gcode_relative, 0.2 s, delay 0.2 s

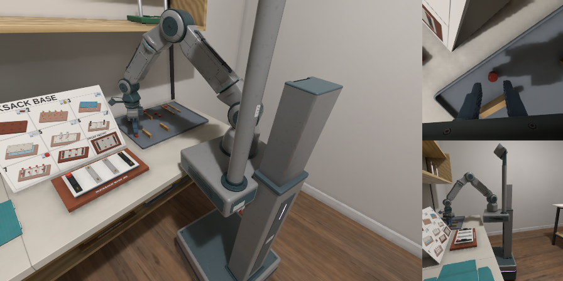R 512 284 58, 0 0 -100, 94 -35 0, 31. Base. Camera -375 513 593, 64 -53 -56, -59 -80 8

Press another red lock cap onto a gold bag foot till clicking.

G91 G1 X1.3 Y0.4 Z-13.2 A0.4 B-0.3 C0.5 S30.7
